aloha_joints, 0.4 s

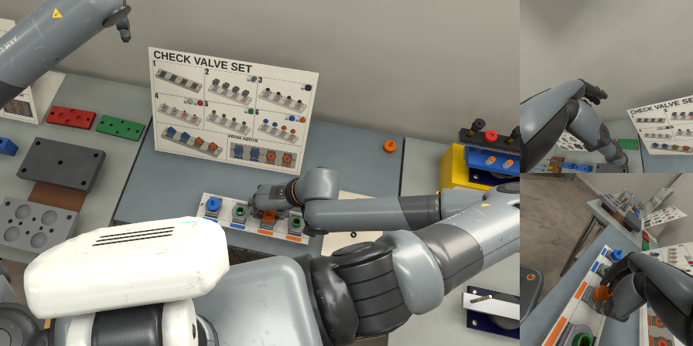R joints 20 82 -73 134 38 -23 7, 344 -164 64, -1 0 -100, 42 91 0, 27, tips 18 24 123, 25 67 124, 6 67 124, -14 43 56. L joints 84 46 -50 100 62 -97 65, 625 47 506, 0 0 -100, -100 0 0, 96, tips 17 13 122, 29 -106 123, 6 -107 125, -18 -107 121. Torso joints 796. Camera 24 -73 1032, 41 -9 -91, -21 -98 0
[1.465, 0.799, -0.880, 1.753, 1.078, -1.690, 1.126, 1.00, 0.017, 0.013, 0.122, 0.029, -0.106, 0.123, 0.006, -0.107, 0.125, -0.018, -0.107, 0.121, 0.347, 1.435, -1.270, 2.331, 0.672, -0.400, 0.123, 0.28, 0.018, 0.024, 0.123, 0.025, 0.067, 0.124, 0.006, 0.067, 0.124, -0.014, 0.043, 0.056, 0.796]

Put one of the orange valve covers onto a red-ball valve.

[1.465, 0.799, -0.880, 1.753, 1.078, -1.690, 1.126, 1.00, 0.017, 0.013, 0.122, 0.029, -0.106, 0.123, 0.006, -0.107, 0.125, -0.018, -0.107, 0.121, 0.340, 1.420, -1.272, 2.313, 0.663, -0.397, 0.120, 0.12, 0.021, 0.051, 0.115, 0.024, 0.054, 0.120, 0.006, 0.054, 0.119, -0.013, 0.042, 0.057, 0.796]
